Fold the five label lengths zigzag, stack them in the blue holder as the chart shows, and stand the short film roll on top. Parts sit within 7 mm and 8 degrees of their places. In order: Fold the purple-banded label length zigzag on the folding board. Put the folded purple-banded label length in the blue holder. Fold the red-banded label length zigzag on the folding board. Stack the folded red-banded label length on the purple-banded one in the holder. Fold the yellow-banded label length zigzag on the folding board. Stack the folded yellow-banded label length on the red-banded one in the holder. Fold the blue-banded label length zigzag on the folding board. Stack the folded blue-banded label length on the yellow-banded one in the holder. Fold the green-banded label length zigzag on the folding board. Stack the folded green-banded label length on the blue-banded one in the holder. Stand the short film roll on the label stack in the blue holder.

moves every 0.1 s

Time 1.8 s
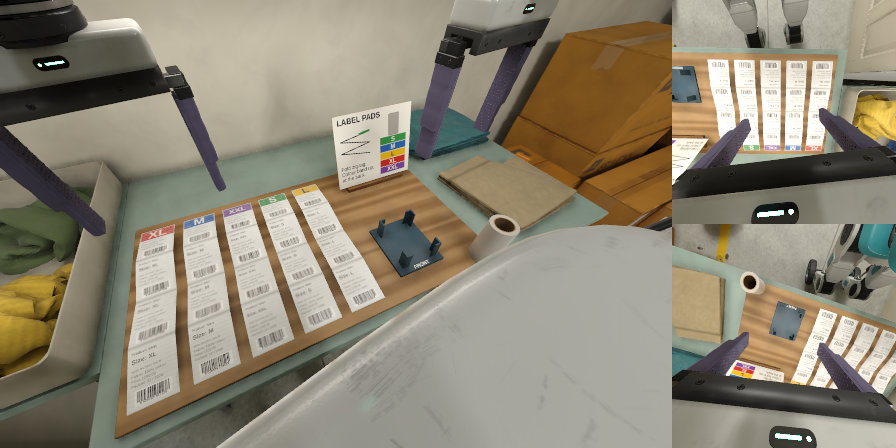C548 R548553340500600500417500445128e610497298 L447556307500600500417500445128e407500244

hold
B503500505
B509500517
B514500527
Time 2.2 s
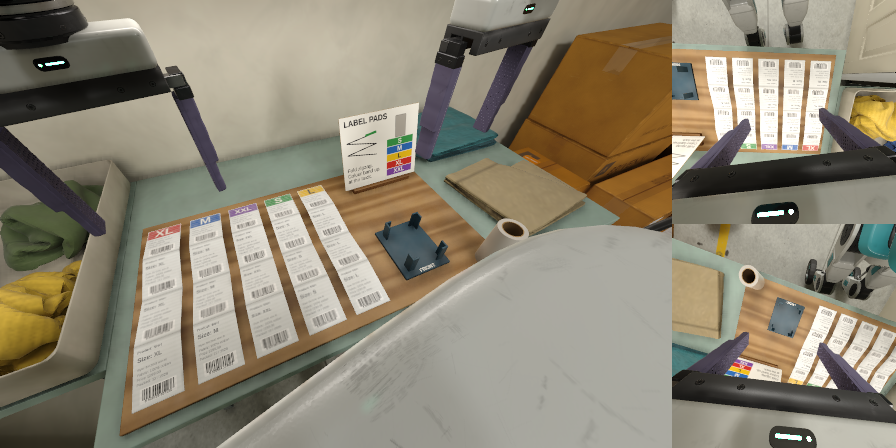C548 R548553340500600500417500445128e611497296 L447556307500600500417500445128e407500245

L498501501 B513500526
B507500514
hold
hold
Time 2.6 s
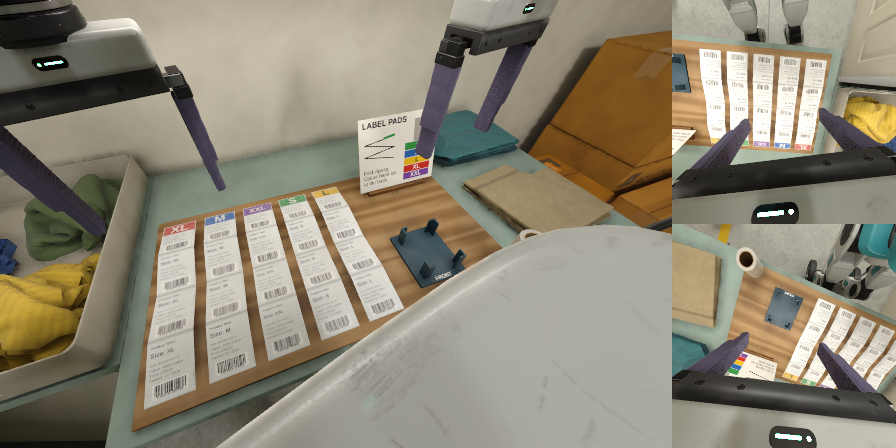C548 R548553340500600500417500445128e609497298 L447556307500600500417500445128e407500244

hold
hold
hold
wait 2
R500501501500500501500
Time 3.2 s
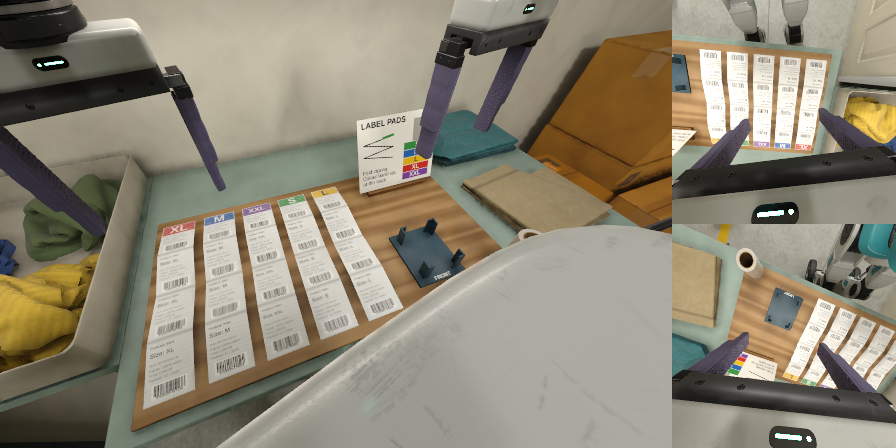C548 R548553340500600500417500445128e610497298 L447556307500600500417500445128e407500244

R501504503500501503500
R501507505501502505500e508511499
R499511508502503507500e511516498
R497515510502503510500e513524500
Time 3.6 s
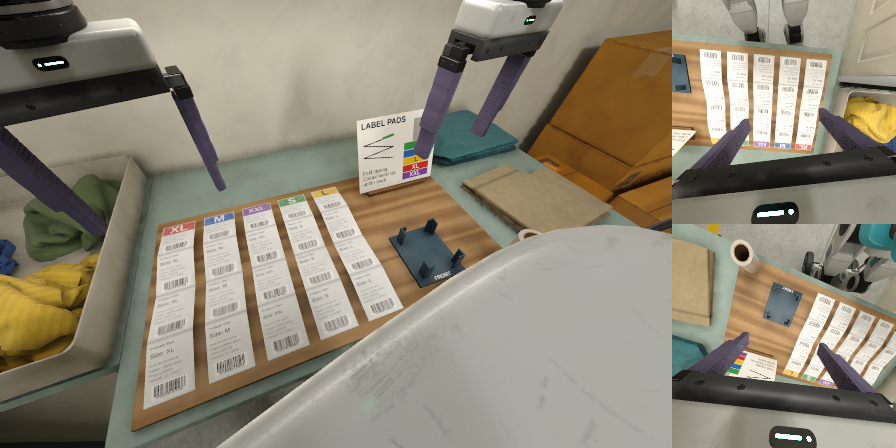C548 R548556342493600501415495447128e613502298 L447556307500600500417500445128e407500244

R493518511502502512500e515531501
R487521511502501513500
R479522511502500514500
R470522510502498515500e505543512
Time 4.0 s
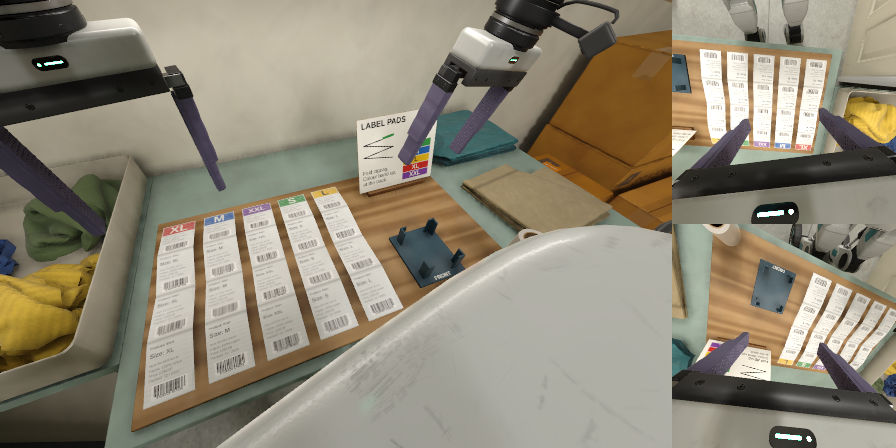C548 R542565347473596504417479448128e619517299 L447556307500600500417500445128e407500244

R461520508502496515500e500544516
R453517505503494515500e493540520
R448512501504492514500e488536521
R445507497504491513500e484531523
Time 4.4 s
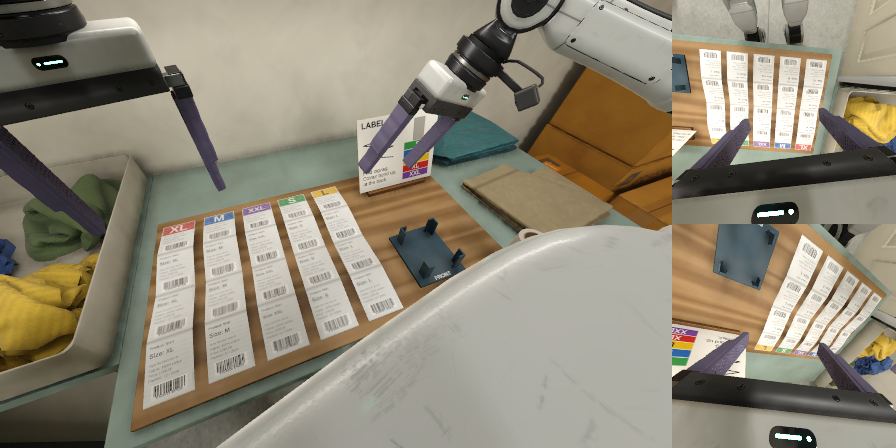C548 R523572349452588504429464440128e616535308 L447556307500600500417500445128e407500244

R445503494505490511500e481523523
R448499491505490510500e481516520
R454496489505491508500e481512518
R463496489504492506500e483508515
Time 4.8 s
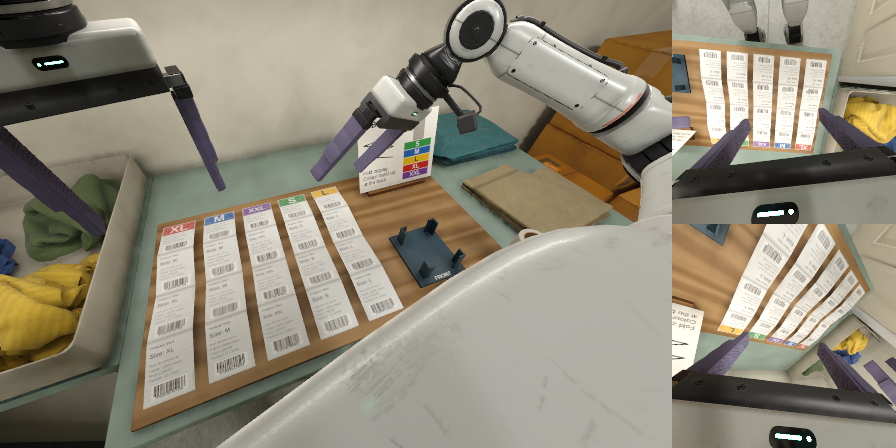C548 R500573346439579502444459428128e607544317 L447556307500600500417500445128e407500244

R472496491503494505500e487504511
R482497494502496503500
R492499497
hold
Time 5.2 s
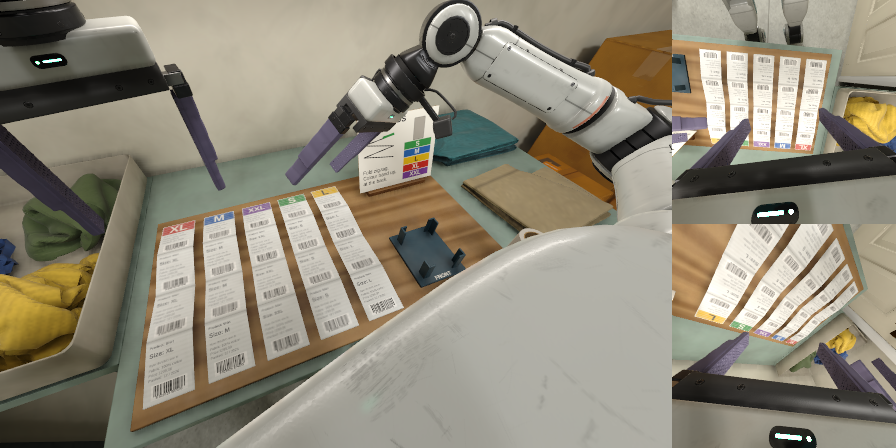C548 R492571343436577501451460423128e602545321 L447556307500600500417500445128e407500244

hold
hold
hold
R493506503500502499460 L504507496500501498460
R485514507500504497500 L509515491501501496460
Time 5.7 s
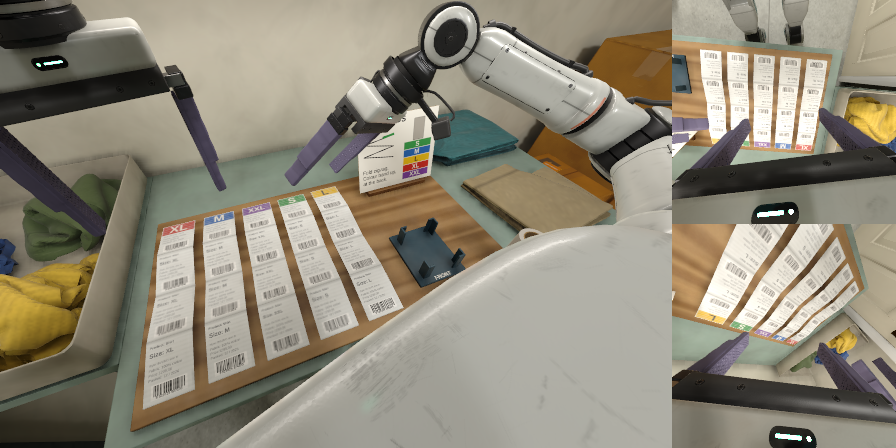C548 R490572343436577501450460424128e601546322 L448557306501600500416501445128e406500244

R478521511500506494500 L512523487502502494460
R473525513500508491500 L515528484502503492500
R470527515500510489500 L518533481503504489500
R469528516500512488500 L520536479504505486460e473525482
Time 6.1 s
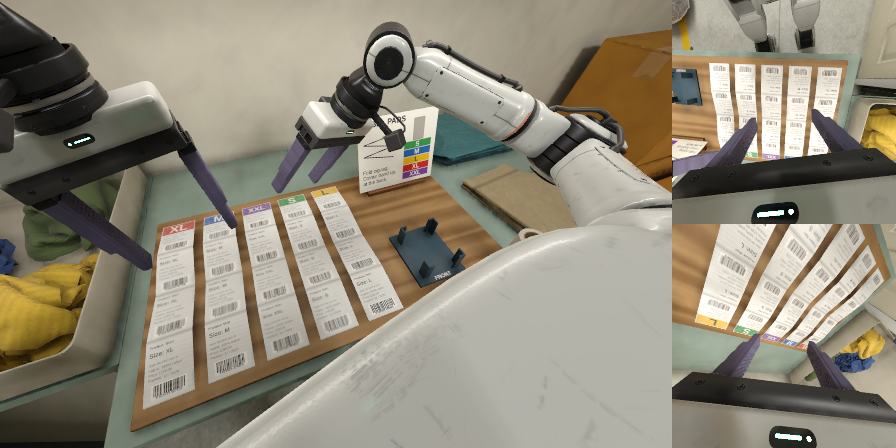C548 R479583349447584507437466430088e584552330 L454569299513599504415513449090e397508239

R469528515500513487500 L520536478504506484460
R471527515500514487500 L520535479504507484460
R471527515499514487500 L520535480504506484460
R471528515499513487500 L520534480504506484468
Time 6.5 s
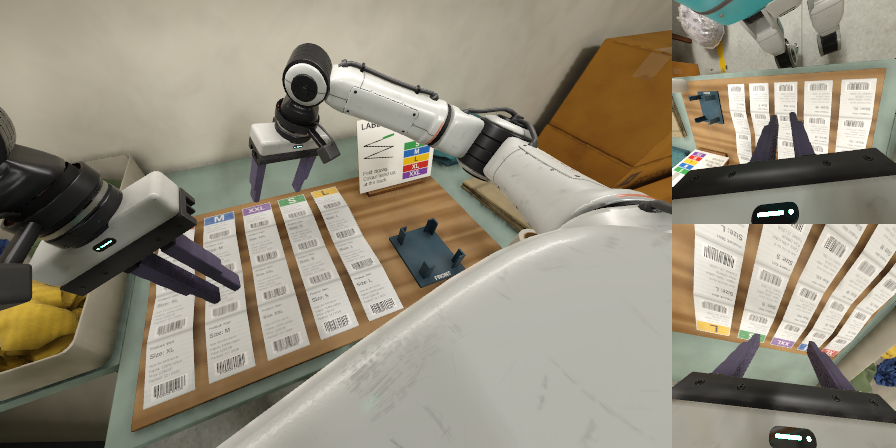C548 R466595355467593515419480446088e560554336 L463585290536593508416536459012e387522230

R470529515500512487500 L519535480504506485500
R469529515500512488500 L520536480504506485500e488536480
R472528514500510490500 L520536479503506485500e492535481
R478525512501507493500 L519535480503505487500
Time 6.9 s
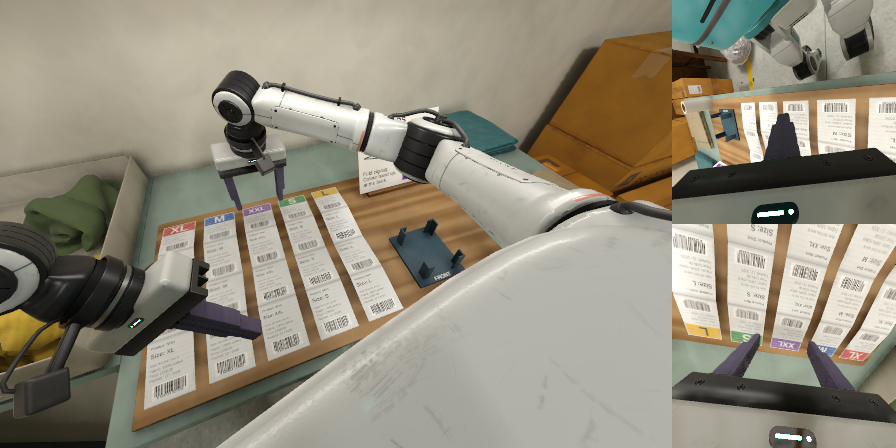C548 R453608362488598517408496461088e534554333 L472601281557582508424557469000e381538222

R485521508501505496500 L516531483503503490500
R491515505 L513526487502503493500
R496510502500501500500 L509521491501502496500
L505516495501501498500
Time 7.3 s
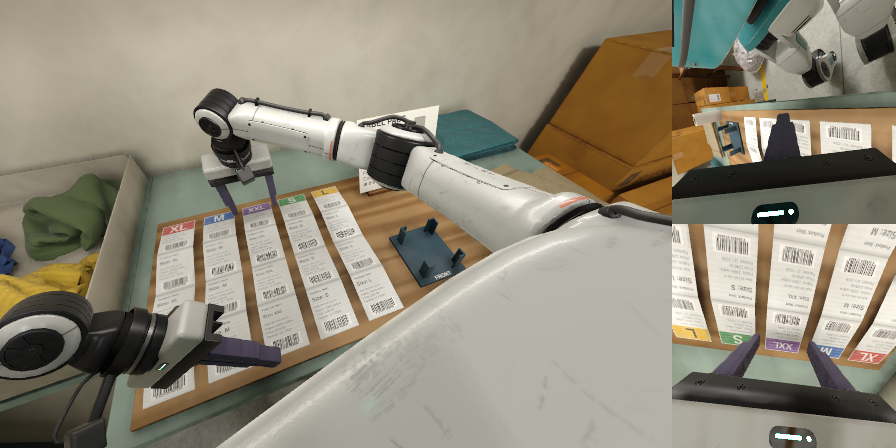C548 R449614364493598518406500465088e525554330 L478612275567574508430566474000e381549217

L502508498
L500503499
hold
hold
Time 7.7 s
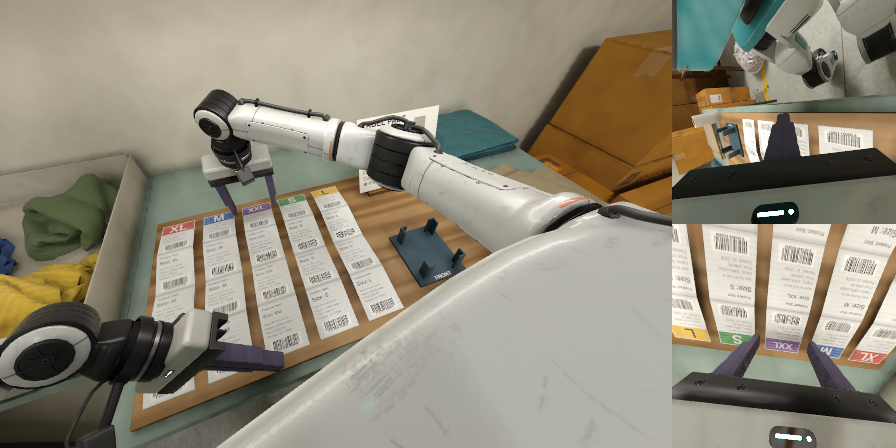C548 R449615364493598519406500465088e525554330 L478614274567574508430567475000e381551216

hold
R500506501 L499506501
R501513501499500499500 L499512502499500500500
R501517500 L499515502
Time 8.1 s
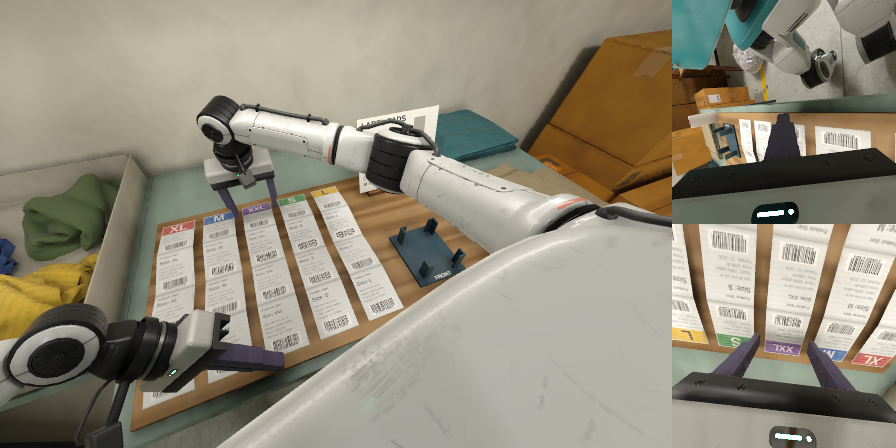C548 R449618364494598518406500465088e525555330 L478618275567574508430567474000e381552217

R500516500e500503498 L500515502
R500511500 L500512501
R500505500 L500508500
L499505500
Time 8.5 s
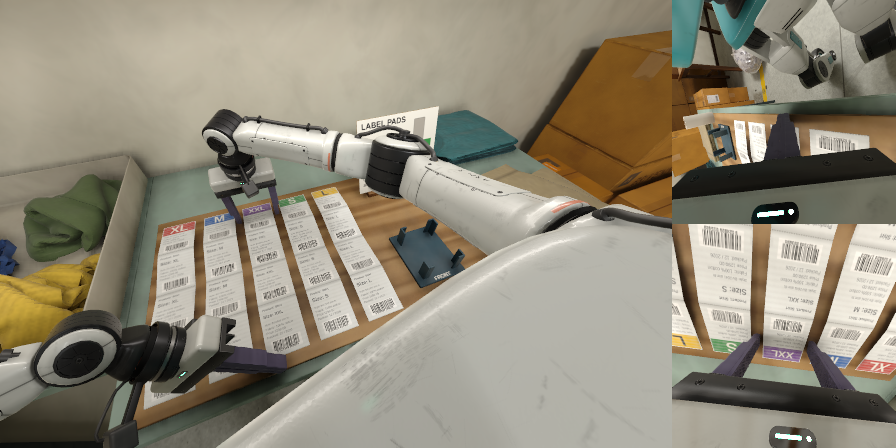C548 R449623364494598518406500465088e524557329 L478622275568573508430567474000e382555217

L499503500500500500500
hold
hold
R500501500 L499502501
R500502500500500500487
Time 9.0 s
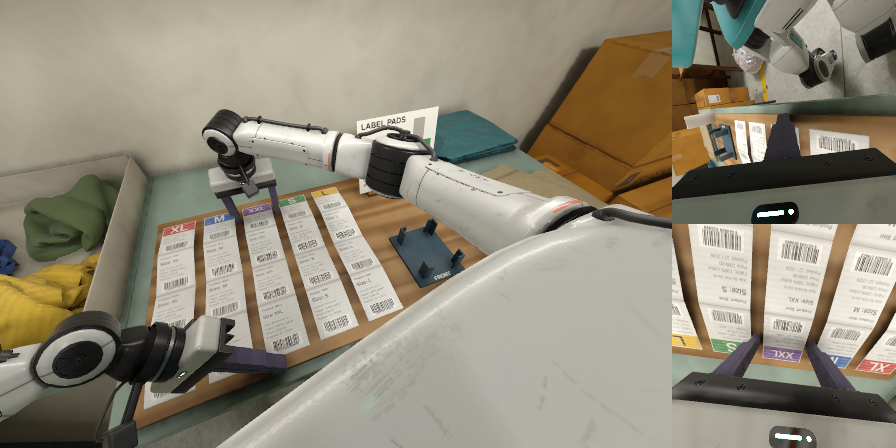C548 R449623364494598518406500465088e525557329 L478622275568573508431567474000e382555217

hold
hold
hold
hold
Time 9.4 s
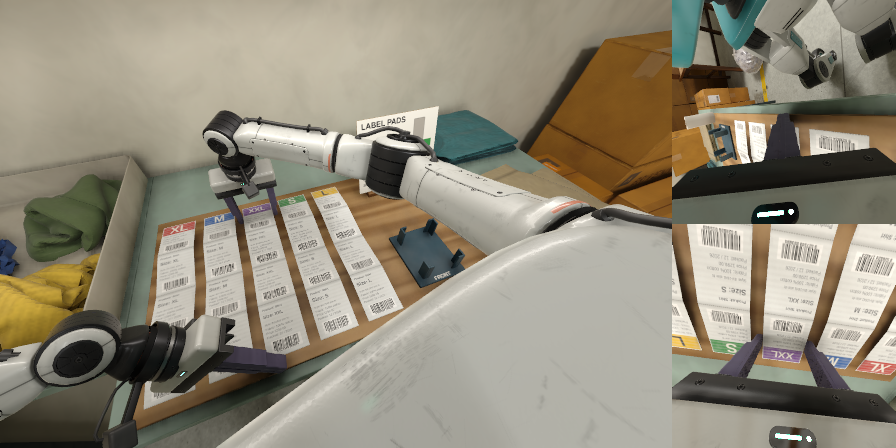C548 R449623364494598518406500465077e525558329 L478622275568573508431567474000e382555217

hold
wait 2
R501500498
R503499494
R505498488
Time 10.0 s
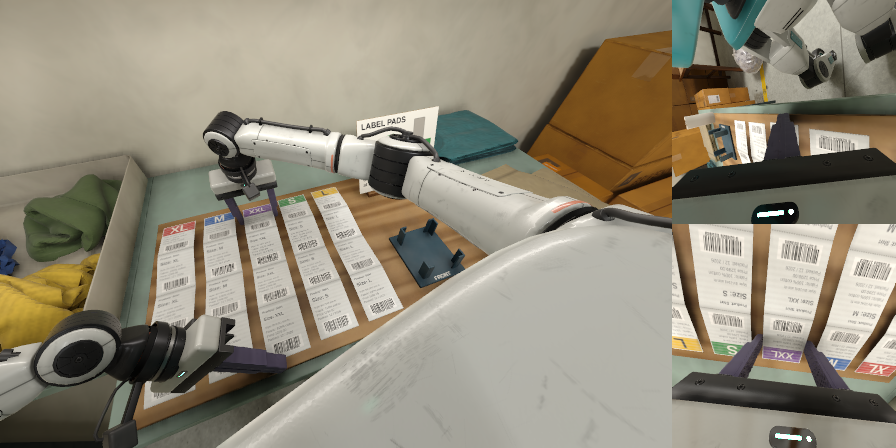C548 R450623362494598518406500465077e526558330 L478622275568573508431567474000e382555217

R506497483
R508495477
R510492472 L500501500
R512489466
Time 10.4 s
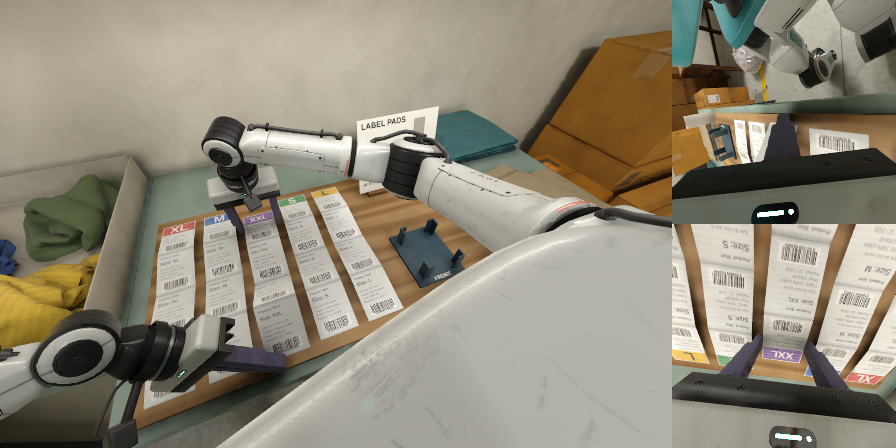C548 R453620351493598518406500465077e532560331 L478622275568573508430567474000e382555217

R514487462 L500501500501499501500
R515482462e511498504 L498500505505496502500
R514477463e507494504 L496499512509492503500
R511474468e503493503 L492498523511489504500
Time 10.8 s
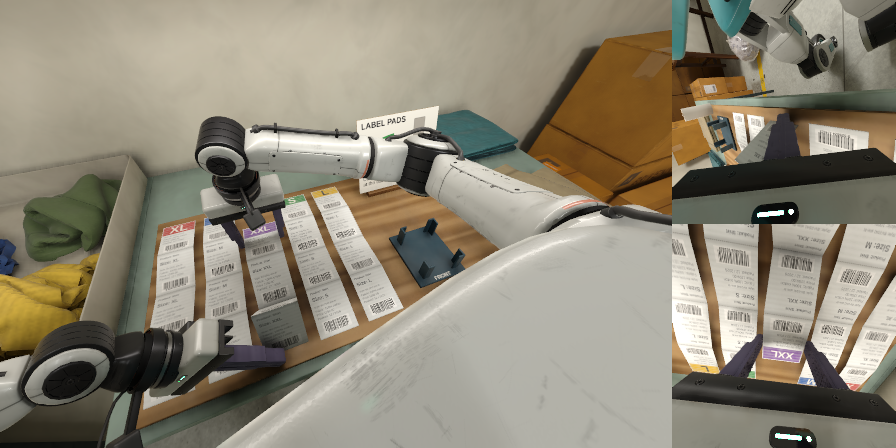C548 R460611335493598519406500465077e537559333 L477622279564574520430567475000e381554215

R509473475e500486504 L488498533511489504500
R507477481e501479506 L484499541511489504500
R505482485499500499497e499479505 L482500545512488505500
R504488488e499485503 L482500547512488505500
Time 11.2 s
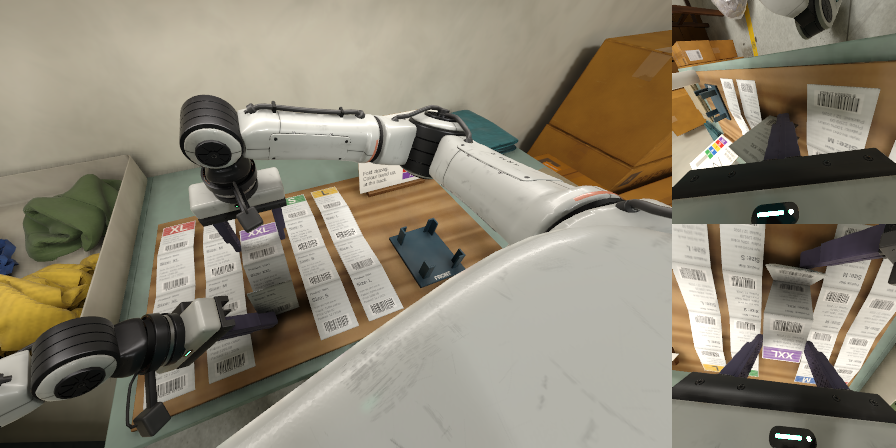C549 R463602327494598518406500465077e538552335 L470621297554573543430567474000e381554216

R504493489e500489502 L482498545512489504500
R503498490e502492502 L483498540510490503500
R503500491e502492502 L484499531508492503500
R504503491502500501500e503492502 L480497511506495502500
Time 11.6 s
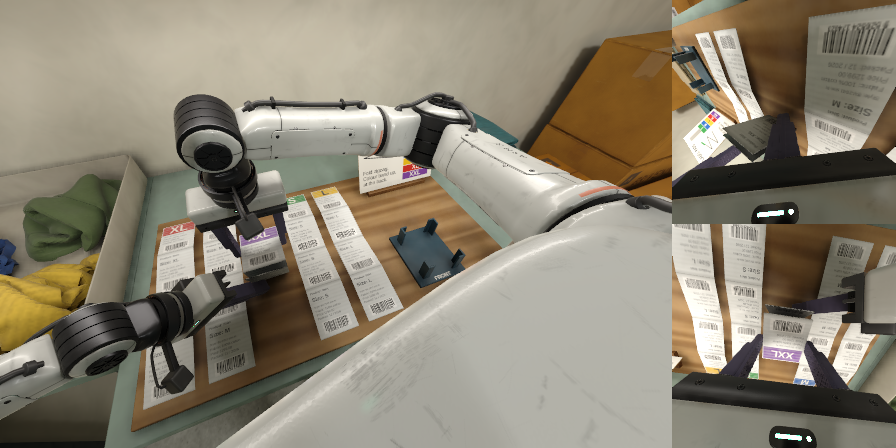C548 R464601323494598518406500465077e538548335 L463621312544568559430567474000e384559218

R504507490503500502500e503497501 L474494490504496503500
R503511490505500502500 L473487473500498507500
R502517492506500502500 L475480463496500512500
R502524494505500502500 L476475463493501514500
